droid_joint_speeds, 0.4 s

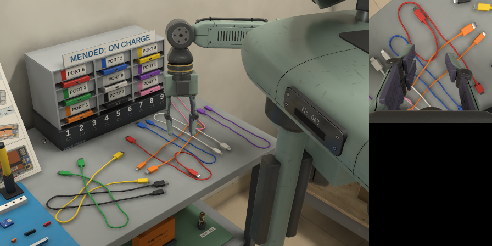R joints 42 105 -80 116 121 -93 -92, 572 145 101, -21 4 -98, 19 98 0, 46. Torso joints 618. Base. Camera -392 490 737, 80 -29 -52, -33 -94 2

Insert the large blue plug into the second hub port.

[0.06, 0.09, -0.09, -0.15, -0.06, 0.34, 1.40, 0.62, 0.002, 0.000, 0.000, 0.000]
